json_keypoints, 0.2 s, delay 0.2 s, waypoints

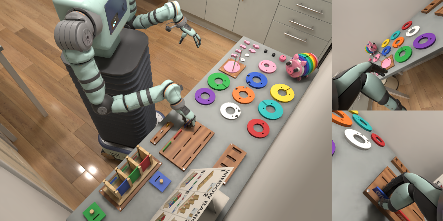R 437 -202 34, 0 0 -100, 92 -39 0, 16, tips 13 25 105, 18 54 105, 3 54 106. L 342 217 139, 0 0 -100, -100 0 0, 81, tips 13 10 103, 18 -89 104, 3 -90 105. Base. Camera 535 -814 1023, -18 54 -82, 96 28 -3
{"right": {"points": [437.7, -201.7, 154.4, 420.4, -194.6, 34.5, 453.7, -208.9, 34.4], "thumb": [13.1, 25.0, 104.5], "index": [18.0, 53.7, 105.4], "middle": [3.5, 54.0, 105.7]}, "left": {"points": [342.1, 216.6, 258.7, 291.5, 216.6, 138.8, 392.1, 216.6, 138.6], "thumb": [12.7, 10.3, 103.3], "index": [17.8, -89.0, 104.3], "middle": [3.4, -89.5, 105.2]}, "base": [0.0, 0.0, 0.000]}

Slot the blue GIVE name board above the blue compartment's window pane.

{"right": {"points": [437.7, -201.7, 152.4, 425.4, -196.8, 32.5, 448.7, -206.8, 32.4], "thumb": [13.1, 30.0, 104.5], "index": [18.0, 47.8, 105.5], "middle": [3.5, 48.0, 105.7]}, "left": {"points": [342.0, 216.4, 258.8, 291.5, 216.4, 138.9, 392.1, 216.4, 138.8]}, "base": [0.3, 0.4, 0.001]}
